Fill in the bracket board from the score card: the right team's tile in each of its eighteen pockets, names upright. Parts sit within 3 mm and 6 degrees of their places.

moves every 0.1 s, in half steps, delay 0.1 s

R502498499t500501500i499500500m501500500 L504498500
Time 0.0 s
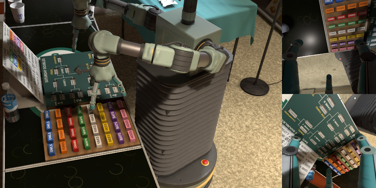C539 R437741640501600500560499420142t500418647i571541647m429541647e442709705 L472729525500600500440500580142t500582647i571459647m429459647e542681521

R504496499t500509500i492496500m508496500
Rt500512500i490494500m510494500
R504494500t500511500i491494500m509494500
Rt500507499i491495499m509495499
Rt500506500i491495500m509495500
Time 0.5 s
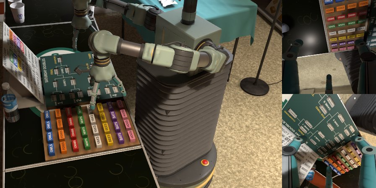C539 R437741640501600500560499420124t500430647i561535647m439535647e442709705 L472729525500600500440500580142t500582647i571459647m429459647e542681521

Rt500505500i491495500m509495500
Rt500506500i490494500m510494500
Rt500507500i490494500m510494500
Rt500508500i490494500m510494500
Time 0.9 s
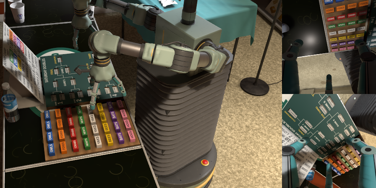C539 R437741640501600500560499420102t500438647i549529647m451529647e442709705 L472729525500600500440500580142t500582647i571459647m429459647e542681521

Rt500508500i490494500m510494500
R504494499t500508500i490494500m510494500
Rt500508500i490494500m510494500
Rt500509500i489494500m511494500
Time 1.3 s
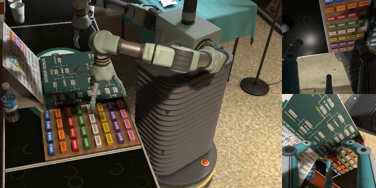C539 R437741640501600500560499420076t500448647i537521647m463521647e442709705 L472729525500600500440500580142t500582647i571459647m429459647e542681521

Rt500512500i495497500m505497500
R504498500t500512500i496497500m504497500
Rt500512500m502499500
Rt500507498i488493496m512493496
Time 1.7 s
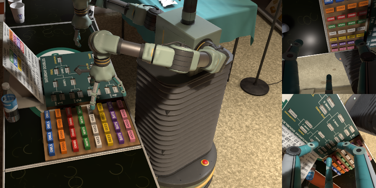C539 R437740640501600500560499420053t500461647i528516647m472516647e442709705 L472729525500600500440500580142t500582647i571459647m429459647e542681521

Rt500503500i499500500m501500500
R504494499t500502500 L502494499
R504482499e499486496 L502484499e494490502
R502468499e499472496 L503470501e494474502
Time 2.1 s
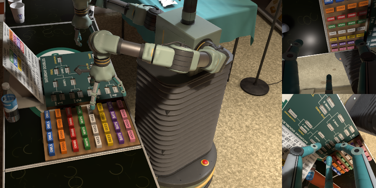C539 R437740640501600500560499420043t500468646i524514646m476514646e442709705 L472729525500600500440500580142t500582647i571459647m429459647e542681521

R502458499e499462496 L504460500e496464500
R504466500e499468496 L504466500e496470501
R504480500
hold
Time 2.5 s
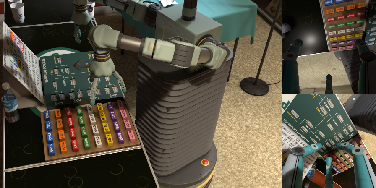C539 R437734640501600500560499420045t500470646i526515647m474515647e442702705 L472723525500600500440500580142t500582647i571459647m429459647e542674521

hold
hold
hold
hold
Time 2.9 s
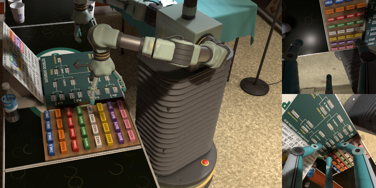C539 R437734640501600500560499420045t500470646i526515647m474515647e442702705 L472723525500600500440500580142t500582647i571459647m429459647e542674521

B496497503
B485490511
B474482520
B469478523
